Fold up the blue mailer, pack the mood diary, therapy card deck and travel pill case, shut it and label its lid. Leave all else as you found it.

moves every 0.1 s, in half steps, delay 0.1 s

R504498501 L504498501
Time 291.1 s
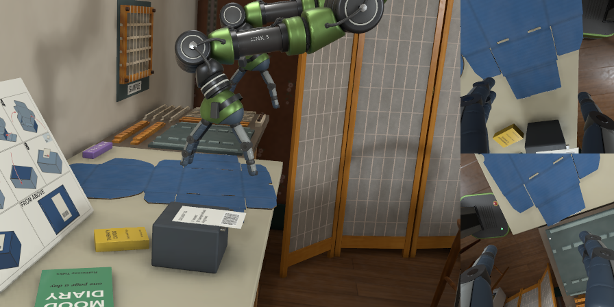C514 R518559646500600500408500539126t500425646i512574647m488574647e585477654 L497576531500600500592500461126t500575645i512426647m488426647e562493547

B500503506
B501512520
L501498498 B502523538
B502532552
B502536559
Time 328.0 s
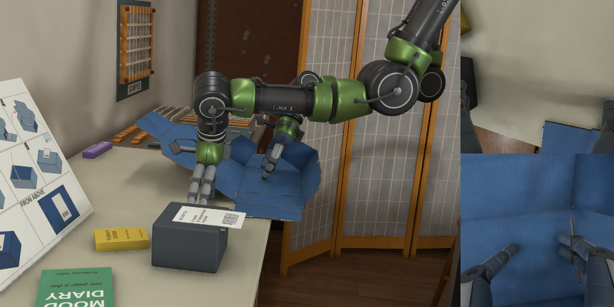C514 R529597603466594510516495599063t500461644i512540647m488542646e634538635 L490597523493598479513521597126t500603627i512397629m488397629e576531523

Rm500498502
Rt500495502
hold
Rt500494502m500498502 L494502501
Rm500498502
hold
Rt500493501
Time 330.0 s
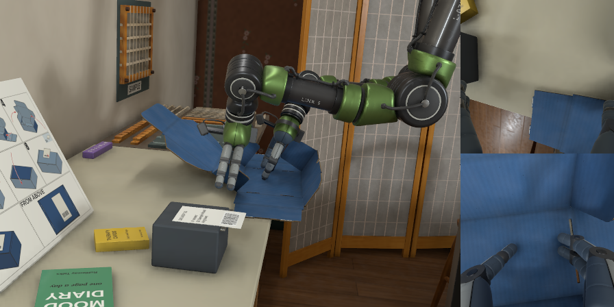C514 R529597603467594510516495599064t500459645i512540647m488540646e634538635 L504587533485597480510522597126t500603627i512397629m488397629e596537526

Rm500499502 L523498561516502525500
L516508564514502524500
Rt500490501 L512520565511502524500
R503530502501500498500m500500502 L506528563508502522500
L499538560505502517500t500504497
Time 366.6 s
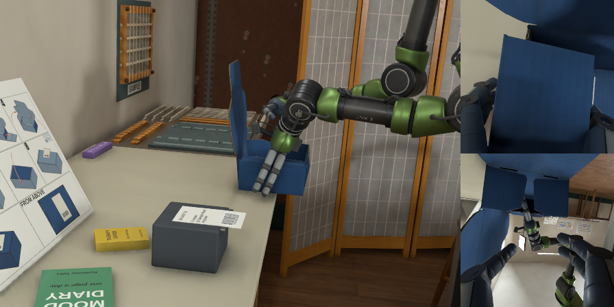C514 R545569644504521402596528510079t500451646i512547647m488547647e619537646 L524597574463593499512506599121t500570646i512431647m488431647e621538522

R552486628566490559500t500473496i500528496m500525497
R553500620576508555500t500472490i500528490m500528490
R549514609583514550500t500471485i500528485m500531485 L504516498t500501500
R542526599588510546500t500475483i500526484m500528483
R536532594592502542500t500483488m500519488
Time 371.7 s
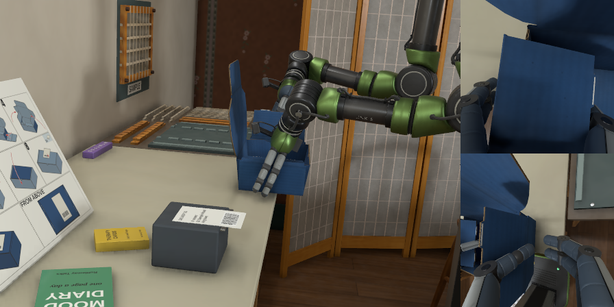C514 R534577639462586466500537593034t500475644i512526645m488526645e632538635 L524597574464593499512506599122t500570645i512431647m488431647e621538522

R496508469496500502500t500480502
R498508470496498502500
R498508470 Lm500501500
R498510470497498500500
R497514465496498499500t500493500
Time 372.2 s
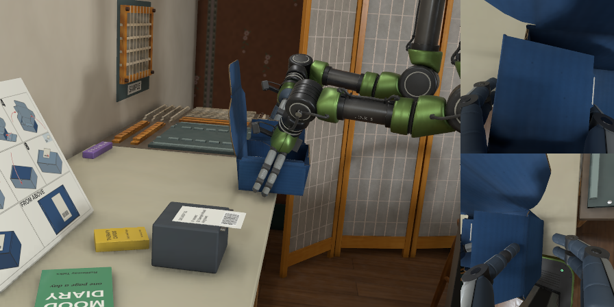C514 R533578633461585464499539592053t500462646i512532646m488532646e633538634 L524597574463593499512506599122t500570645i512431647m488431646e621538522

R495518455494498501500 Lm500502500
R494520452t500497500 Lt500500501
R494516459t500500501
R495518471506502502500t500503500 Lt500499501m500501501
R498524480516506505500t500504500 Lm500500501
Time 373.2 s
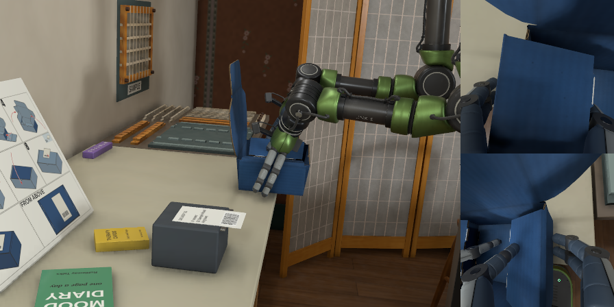C514 R532588623451586486505519598050t500465646i512532646m488532646e644537632 L524597574463593499511506599123t500571645i512431647m488431647e621538522

R497538495534518522500
R498528499526514518500t500503500
R500518500 Lt500497501m500502500
R500508500506504505500
Rt500501500
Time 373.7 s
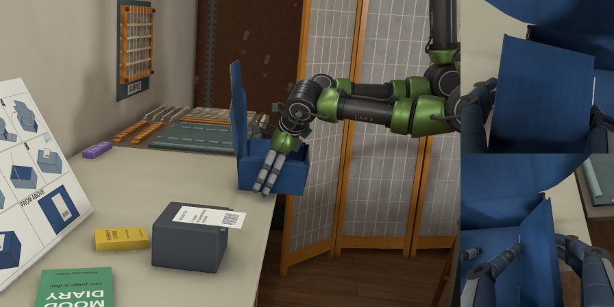C514 R531593622441581505513503599046t500468646i512532646m488532646e651536634 L524597574463593499511506599122t500571645i512431647m488432647e621538522

Lt500496502
Rt500500499
R499502502t500501499i500496500m500496500 Lt500496502
R498502506t500501500 Lt500496502m500500501
R497502510502500501500t500500501i500495500m500496500
R496502512i500495500m500496500 Lt500496502
R496502515i500496500m500496500
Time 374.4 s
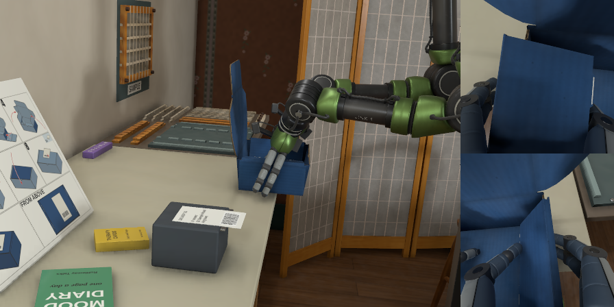C514 R531593623441581505513503599044t500467646i512528646m488528646e651536634 L524597574463593499512505599122t500570646i512431647m488431647e621538522

R495502513503502500500i500496500m500496500 Lt500495501
R495502516i500496500m500496500
R493500515504502501500t500502499i500496500m500496500
R495500516t500502499i500496500m500496500 Lm500502500
R495500513t500502499i500496500m500496500
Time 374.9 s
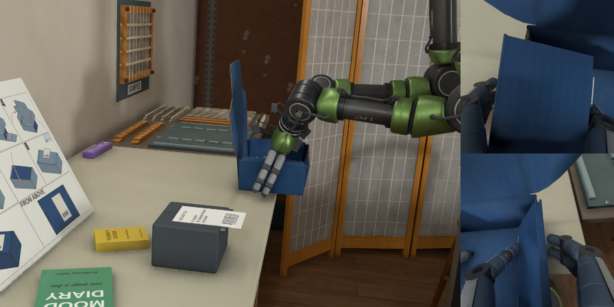C514 R530594626441580507514501599041t500464646i512522646m488523646e650536633 L524597574464593499511506599122t500570645i512431647m488431647e621538522

R495500513t500501499i500496500m500496500
R496500512493502502500t500501499i500496500m500496500 Lt500494502
R496498512488502503500t500501500i500496501m500496501
R497498508479502504500t500501500i500496500m500496500
R497496508478500503500t500501500i500495500m500496500
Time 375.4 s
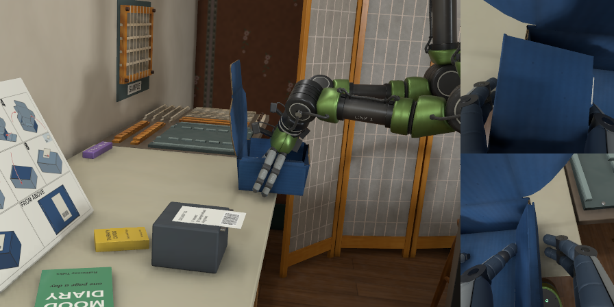C514 R530594627440580505514504599041t500460645i512517646m488518646e650536633 L524597574463593499511506599122t500570645i512431647m488432647e621538522

R498496506479500504500t500501500i500494500m500495500
R498498506485500503500t500501500m500495500
R498498503490500503500t500501500i500495500m500495500
Rt500500499i500494500m500495500 Lt500494502m500500501
Rt500500499i500494500m500495500 Lt500494503
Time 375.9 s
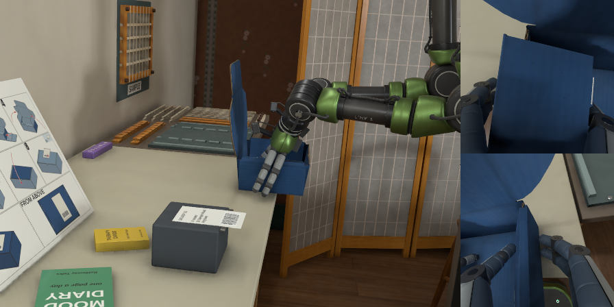C514 R530593628438579495514517598036t500458646i512510647m488511647e649536631 L524597574463593499512505599122t500570645i512431647m488432647e621538522

Rt500501500i500495500m500495500
R500500500t500501500i500499499m500499499 Lm500501500
Rt500516498i500491495m500491495 Lt500494502
Rt500530494i500482490m500482490 Lt500496501i500501500
Rt500538489i500475485m500475486 Lt500495501i500504501m500503501
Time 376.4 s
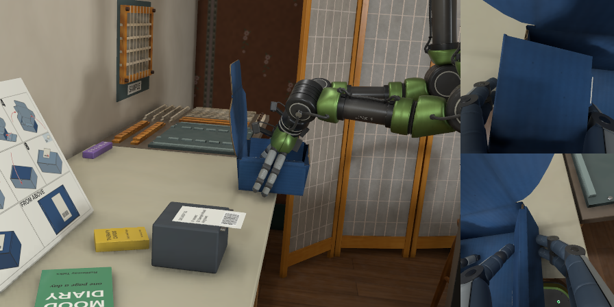C514 R530593628438579495514517598028t500461645i512505646m488507646e649536631 L524597574463593500512505599121t500569646i512431647m488431647e621538522

R501500498t500529491i500476485m500476486 Li500505501
Rt500526491i500472485m500472485
Lm500503501
Lt500497501m500501500
Rt500526490 Lt500498501i500499500
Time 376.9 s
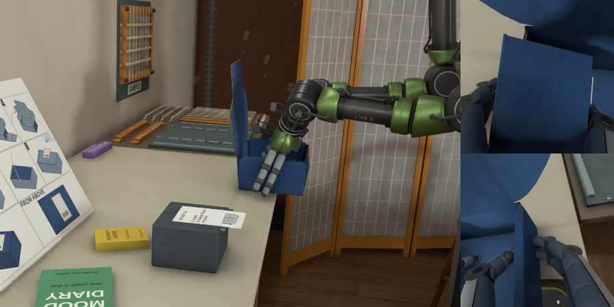C514 R530594629438579495514517598013t500471644i512500645m488502645e649536631 L524597574464593499512505599117t500569646i512436647m488433647e621538522

Lt500499501i500498500m500499500
Lt500500501m500498500
R501498493497500500500 Li500498500
R501498493494500501500
R501496493493500499500 Lt500497501i500502500m500503501
R501496493492498501500 Lt500495501m500504501
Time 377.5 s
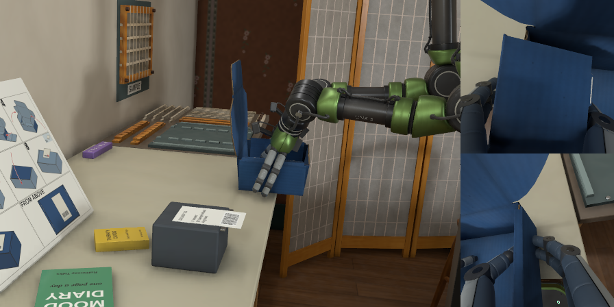C514 R530594629438578495515518597013t500471644i512500645m488502645e649536631 L524597574463593500512505599121t500569646i512433647m488431647e621538522

hold
R501496493494498501500 Li500501500
hold
hold
R502498491508500499500 Lt500498501i500499500m500500501
R500498490520500498500 Lt500499501i500498500m500499500
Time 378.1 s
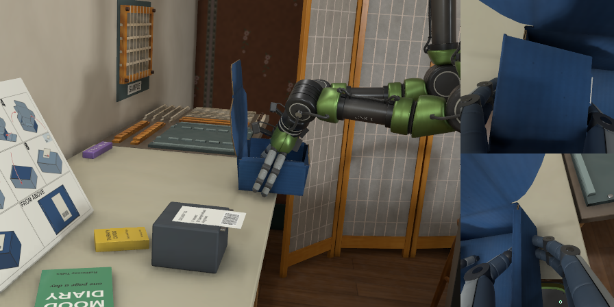C514 R530594629438578493514520597013t500471644i512499645m488502645e649537631 L524597574464593500512505599117t500568646i512436647m488434647e621538522

R501500488529500495500
R501500488531498496500 Lt500500501i500498500m500499500
R500502490524498496500 Lt500498501i500501500m500501500
Lt500495502i500503501m500503501
Rt500525491i500473482 Lt500495501
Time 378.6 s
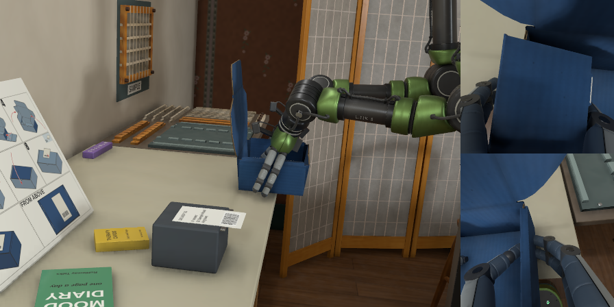C514 R529593629440580508515501599012t500472643i512501646m488501645e650536633 L524597574463593500512505599119t500569646i512434647m488432647e621538522

hold
hold
hold
R502504494489498501500
R501502496478498503500
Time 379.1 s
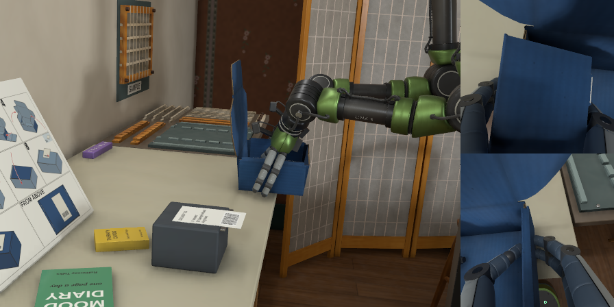C514 R529593629440580509515501599012t500472643i512501646m488501645e650536633 L524597574463593500512505599116t500568646i512437648m488434648e621538522

R502502497468498502500 Lt500497501i500499500
R502500497468498502500 Lt500498501m500499500
R501498496475498503500 Lt500499501i500498500
Li500499499
Lt500497501m500501500
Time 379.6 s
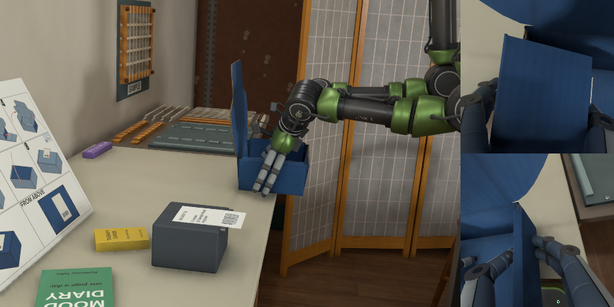C514 R530594629438578494515519597012t500471644i512499645m488501645e649537631 L524597574463593500512505599118t500569646i512435648m488433648e621538522

Ri500476484 Lt500496501i500502500m500502500
hold
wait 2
R501500496t500514496i500487493m500487493 Lt500499501i500498500m500499500
R500504497501500498500t500501500i500499500m500499500 Lm500498500
R501506493511500496500t500499500i500501500m500501500 Lt500500501i500497499
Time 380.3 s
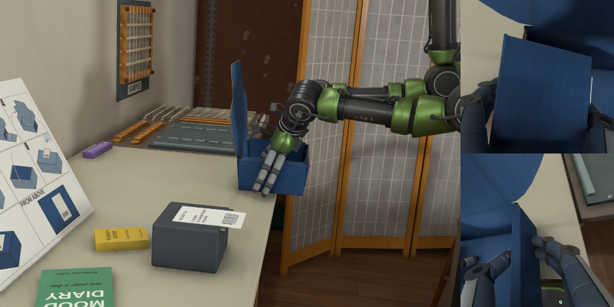C514 R530594629438578493515520597013t500470644i512499645m488501645e649536631 L524597574463593500512505599117t500568646i512436648m488434648e621538522

R500510487523498493500t500498500i500503500m500503500
R498514483531498489500i500502499 Lt500495501i500502500m500503500
R498514480535498487500
R498512480537500488500m500499499 Lm500503501
R499512482536500490500 Lt500494501i500502500m500502500
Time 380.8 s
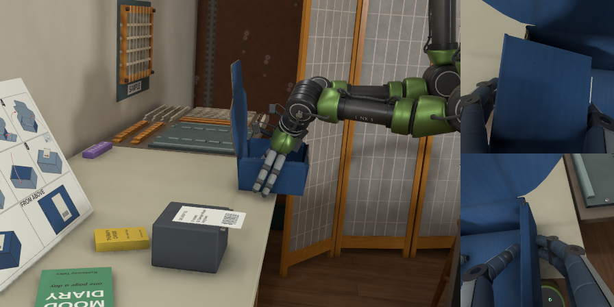C514 R529595627443582508515501599023t500467644i512507646m488507646e648537634 L524597574463593500512505599117t500569646i512436648m488434647e621538522

R500510484526498493500i500494498 Li500502500
Ri500491497m500495498 Lm500502500
R501506493t500500499i500489496 Lt500497501i500499500m500499500
Ri500487495m500493497 Lt500498501
Ri500486494m500492497 Lt500499501i500498500m500498500
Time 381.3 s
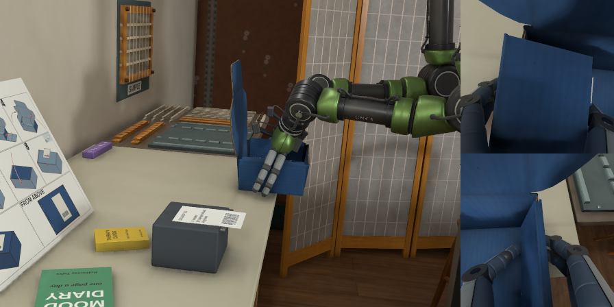C514 R529596626446582519514487598026t500466644i512510648m488509647e647537635 L524597574463593500512505599115t500568645i512437648m488435647e621538522

Rt500501500i500484494
Rt500511499i500486494m500490496 Lt500499500i500498499
Rt500524495i500479490m500482492 Lm500499499
Rt500533489i500472484m500475486
Rt500526490i500471483m500474485 Lt500500501
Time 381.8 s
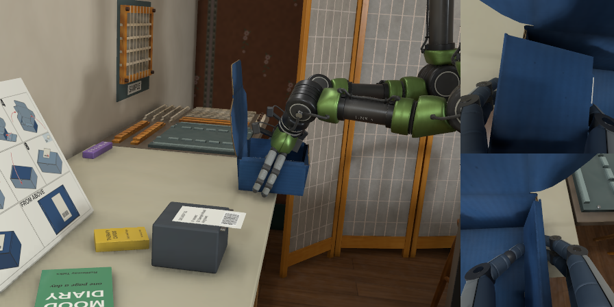C514 R529596627446582519514486598014t500477642i512509647m488507646e647537635 L524597574463593500512505599118t500568645i512435647m488433647e621538522

Rt500521491i500467482m500470483
Ri500470484m500473485
R502502491493500499500t500517493i500472485m500475487
R502502494482500501500
R501500496473500502500m500476486
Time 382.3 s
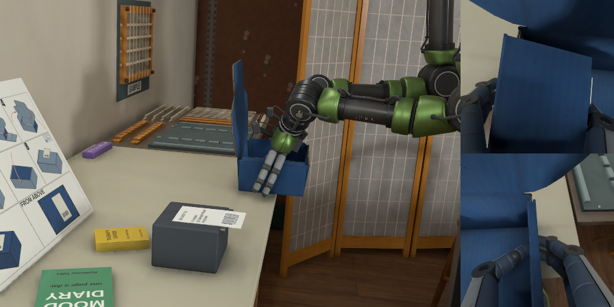C514 R529596627445582517515489598003t500482641i512503645m488502645e647537635 L524597574463593500512505599118t500568646i512435647m488432646e621538522

R501500498468498502500m500476485
R501498498469498504500
R501496498470498502500t500520491i500475485
R501496498475500503500
R500494497478500503500i500477486
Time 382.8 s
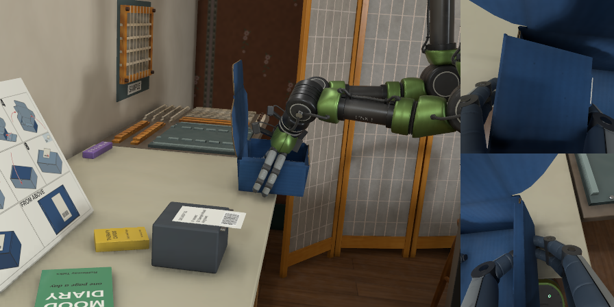C514 R529596627444583500514509599003t500480643i512500645m488501645e647537632 L524597574463593500512505599118t500568646i512435647m488432646e621538522

R500494497482500504500
Rt500522489i500479487
hold
hold
hold
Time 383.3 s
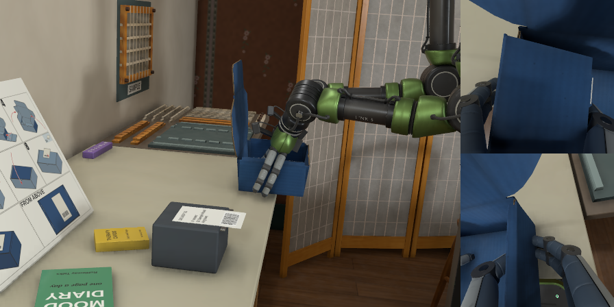C514 R529596627443582495514516598003t500480643i512500645m488501645e647537632 L524597574463593500512505599118t500568646i512435647m488432646e621538522

R501498493504500498500
R501500493512500497500
R499504492520500498500
R499508492522500497500
R500510490527498495500
R500514490527500495500
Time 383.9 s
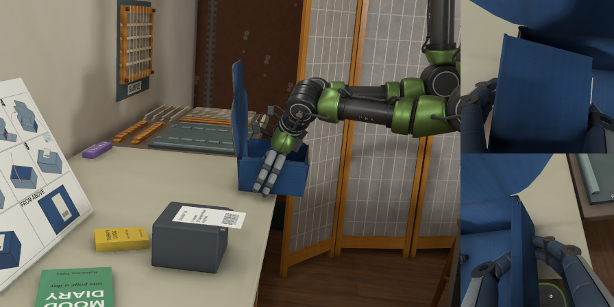C514 R529596627444583504515505599003t500481642i512500645m488501644e647537633 L524597574463593500511505599118t500568646i512435647m488432646e621538522

R501514493521500496500
hold
Ri500477486m500479488
R501514496
R501514496500498497500
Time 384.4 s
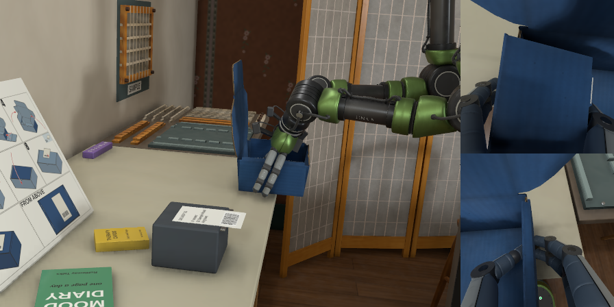C514 R529596627445582514515493599002t500481642i512501645m488501644e648537634 L524597574463593500511505599118t500568646i512435647m488432646e621538522

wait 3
Rt500511496i500487494m500489495
R501512496t500499500i500499500m500499500
Ri500501500m500501500
R501510496t500497500i500502500m500502500
R500498497497500500500t500497500i500503499m500503499
R501486498493500505500t500490502i500511500m500512500
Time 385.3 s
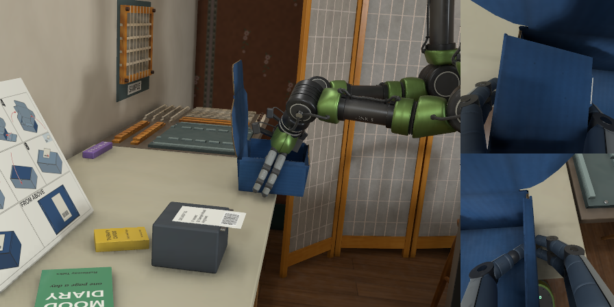C514 R529597626445583513514494599010t500478642i512506646m488505645e648537634 L524597574463593500511505599119t500569646i512435647m488432646e621538522

R500480500489500507500t500477503i500524499m500524500
R500474500489500507500t500466502i500534500m500534501
R499464502491500498500t500466500m500528501
R499452502493500489500t500474498i500516501m500517501
R498442503496500482500t500485497i500506500
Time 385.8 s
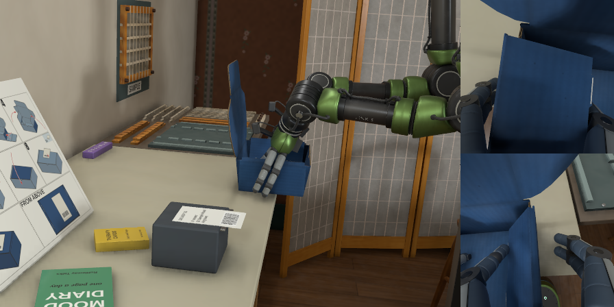C514 R529591626444583508514500599083t500438644i512539646m488539647e649537634 L524597574463593500511505599119t500569646i512435647m488432646e621538522

R498438503498500480500t500494498m500502500
R496438505498500480500t500505501
R499440507499500479500t500513503
R516452518502502481500t500514503
R532466530505504481500t500510502
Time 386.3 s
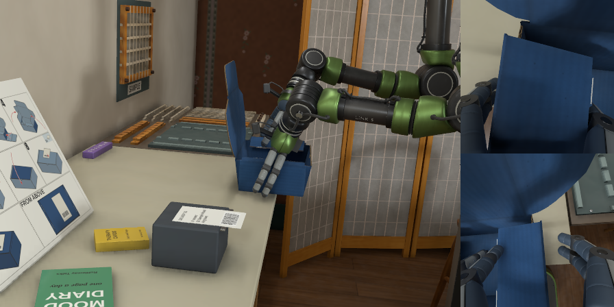C514 R530579627455589506514500599083t500440644i512541646m488541647e643537634 L524597574463593500512505599119t500569646i512435647m488432646e621538522

R548480540508504483500t500506501
R551484542508504483500t500504500
R537490531507504488500
R519494518
Rt500499500
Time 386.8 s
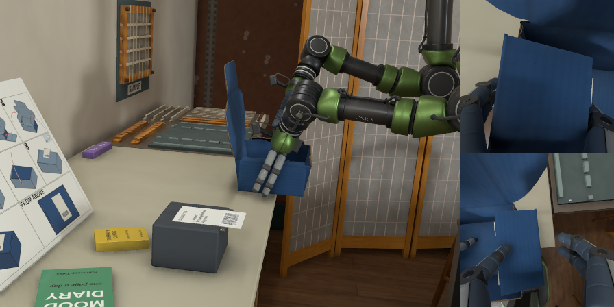C514 R538575634465593511517494598074t500449645i512541646m488541647e645537633 L524597574463593500511505599119t500569646i512435647m488432646e621538522

Rt500499500
hold
Rt500499500
hold
hold
R499500502
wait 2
R499502502
hold
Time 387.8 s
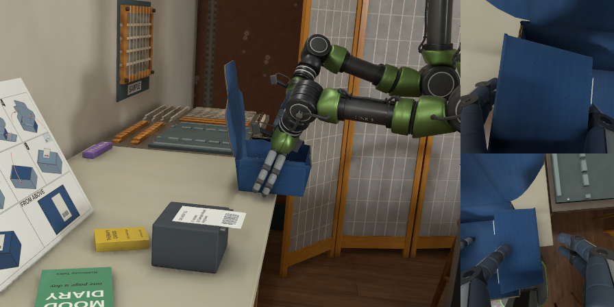C514 R539575634466593512517494598075t500448646i512541646m488541647e644537633 L524597574463593500512505599119t500569646i512435647m488432646e621538522

hold
R499500502
hold
hold
hold
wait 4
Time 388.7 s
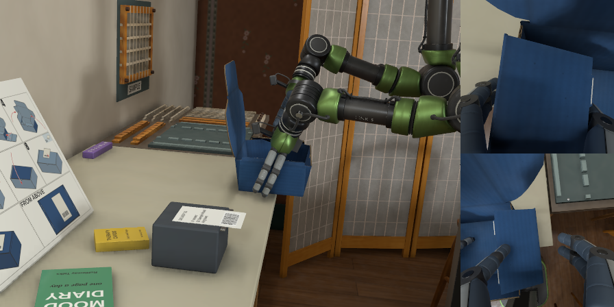C514 R538575634466593512517494598075t500448646i512541646m488541647e644537633 L524597574463593500512505599119t500569646i512435647m488432646e621538522

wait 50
R500510510479490504500t500507500i500495500m500495500
R499518517457482509500t500512500
R497528520439476513500t500512500i500495500m500495500
R491532511432472515500t500512500i500495500m500495500
R487536500430470518500t500503500i500497500
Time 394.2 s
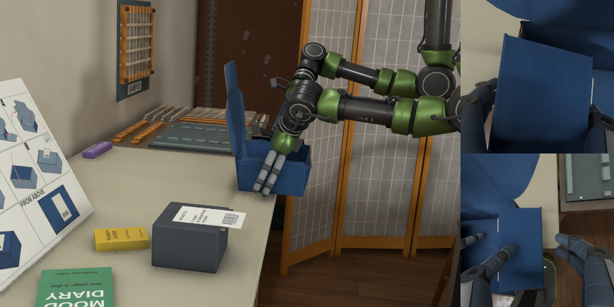C514 R538578636461591487507517598060t500459646i512536646m488536647e642538631 L524597574463593500511505599119t500569646i512435647m488432646e621538522

R486534489434472519500t500514498i500487498m500487498
R479520471455482515500t500526493i500477495m500477495
R474508452483492509500t500532489i500475493m500475493
R469500435509504505500t500497502i500507502m500507502
R467500428524510501500t500485505i500517504m500518504
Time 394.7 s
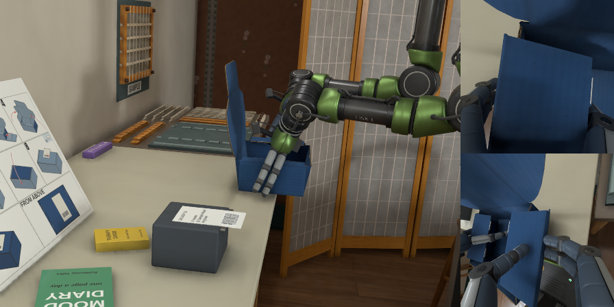C514 R534581629456576453490548587017t500482640i512516643m488515643e634538634 L524597574463593500511505599118t500568646i512435647m488432646e621538522

R466512443532514502500t500479506i500522505m500523505
R467522464534516502500t500485503i500515502m500510501
R472532483535518504500m500501500
R478536493536520506500i500499499m500497499
R482538496537520508500t500503500i500494499
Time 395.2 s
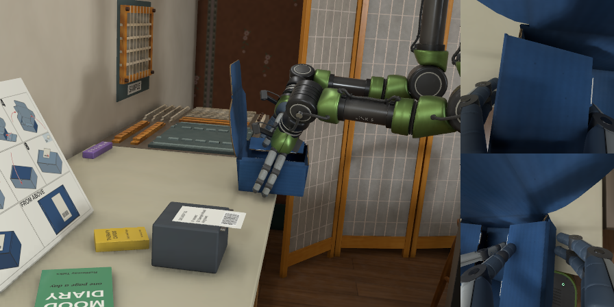C514 R527585622450583476499527596066t500453647i512539647m488534647e638538633 L524597574463593500511505599119t500569646i512435647m488432646e621538522

R487542497534518509500t500510500i500493499
R491544498525514504500t500516500
Rt500521500
R492544504517506495500t500524500
Rt500527499
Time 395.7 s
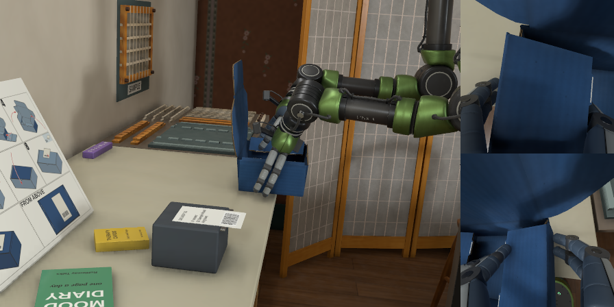C514 R526585621444582486504520598065t500450645i512533647m488533646e642538633 L524597574463593499511505599119t500569646i512435647m488432646e621538523

R492544507t500529499
Rt500532498
Rt500519499i500490498m500490498
Rt500529496i500480495m500480495
Rt500540491i500472492m500472492
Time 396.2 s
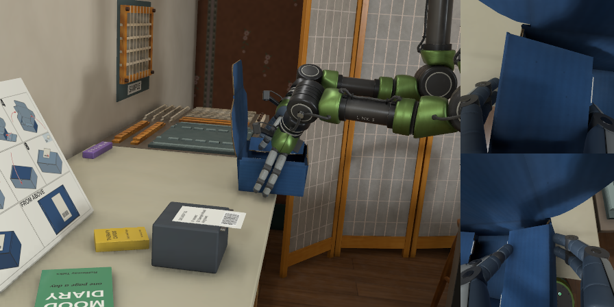C514 R526585621444582486504520598061t500451644i512529646m488530646e642538633 L524597574463593499511505599120t500570646i512435647m488432646e621538522

Ri500475492
Rt500543491i500475492m500474492
hold
hold
hold
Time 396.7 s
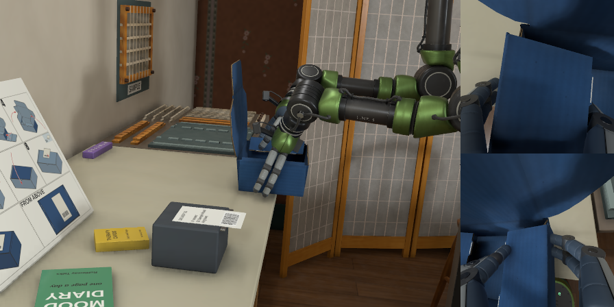C514 R526585621444582486504520598060t500450643i512526646m488527646e642538633 L524597574463593499511505599119t500569646i512435647m488432646e621538523

hold
R498522509502494491500
R503504512485484490500
R507490513469476491500
R513484513462472493500
R516482512462472496500t500525495i500483494m500481494
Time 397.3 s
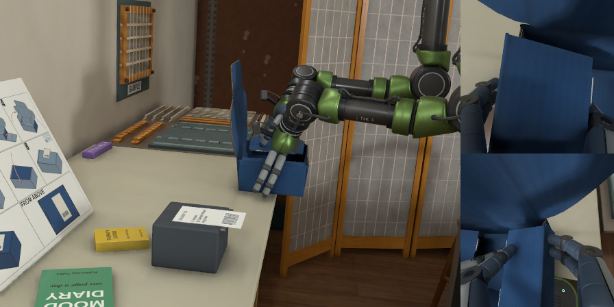C514 R526584623449580469497534594037t500468642i512522645m488523645e636538633 L524597574463593500511505599119t500569646i512435647m488432646e622538522

R515486510464474497500t500509500i500489497m500488497
R510490503476482499500t500494503i500497499m500496499
R506494499486490499500t500485505i500503501m500502501
Rt500483504i500506502m500505501
R502500497t500491503i500517503m500515502
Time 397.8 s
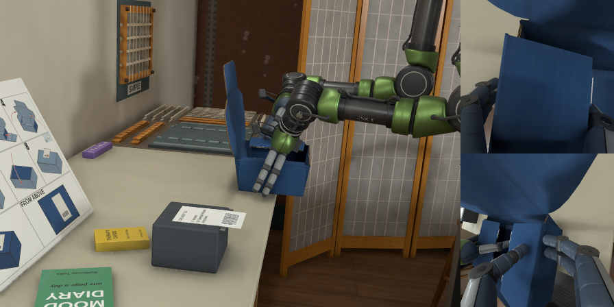C514 R529581624455572447485553584029t500473643i512518644m488519645e630538635 L524597574463593500512504599119t500569646i512435647m488432646e621538522

Ri500518503m500517502
Ri500517501m500516501
Ri500511500m500511500
R500500500m500500499 L500500500500500500500
Ri500501500m500496500
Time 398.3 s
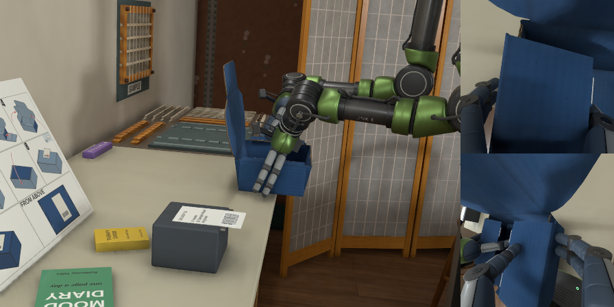C514 R529581624455572447485553584055t500467645i512539647m488538647e630538635 L524597574463593500512505599119t500569646i512435647m488432646e622538522

Ri500498500m500494500
Ri500494500m500494500
Ri500493500m500494500
Rm500494500
Ri500495500 L503504500497500500500
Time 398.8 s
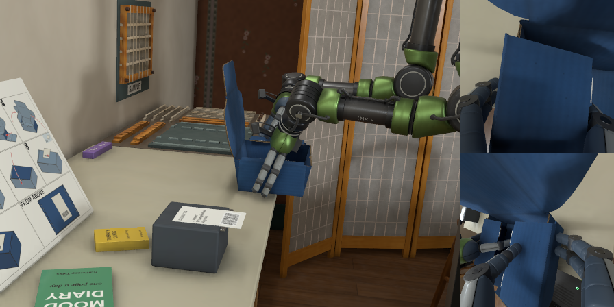C514 R529581624455572447485553584051t500467646i512536647m488534647e630538635 L524597574463593500512504599119t500569646i512435647m488432646e622538522

R504498498m500496500 L504510498492500501500
R504498498502500501500i500496499 L505514497490500500500
R504498498
L505516497493498499500t500499500
Rm500498499
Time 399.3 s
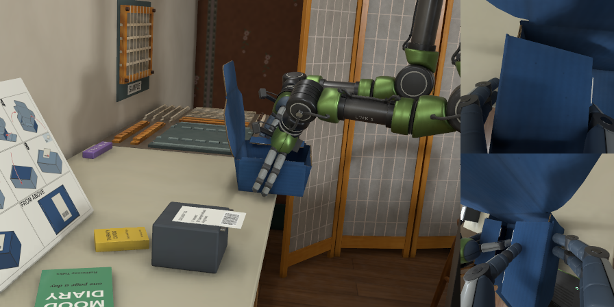C514 R529581624455572447485552584048t500467646i512532646m488531647e630538635 L524597574463593499512506599120t500570645i512435647m488432646e621538522

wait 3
Rm500499500
R503498500i500499500
R504498498m500500499
Rm500500499
Rm500501500
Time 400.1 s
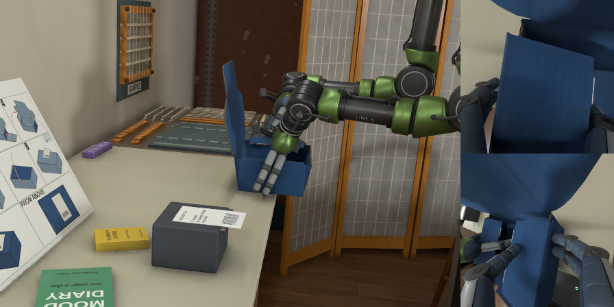C514 R529580624455572447485552584047t500467646i512532646m488531646e631538635 L524597574463593499511505599120t500570645i512435647m488432646e622538522

hold
Ri500499500
hold
R500502500503500500500
R495506496513506500500
R491512493526514500500
R489520489534518499500
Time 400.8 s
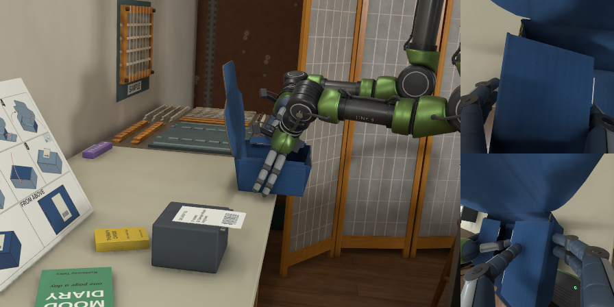C514 R529581623454574451487549586048t500467646i512532646m488532646e631538635 L524597574463593499511505599120t500570645i512435647m488432646e622538522

R487522490537520501500
R489526491537520501500
R488526493536520503500
R489524494530518503500
R492520497523514503500
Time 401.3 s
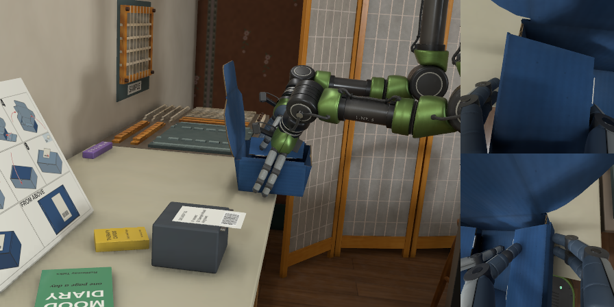C514 R526586622450584478500525597048t500467646i512532646m488532646e638538633 L524597574463593499511505599120t500570645i512435647m488432646e622538522

R496512499515508504500i500501500
hold
hold
R500502500
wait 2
R499508502508504503500i500495500m500495500
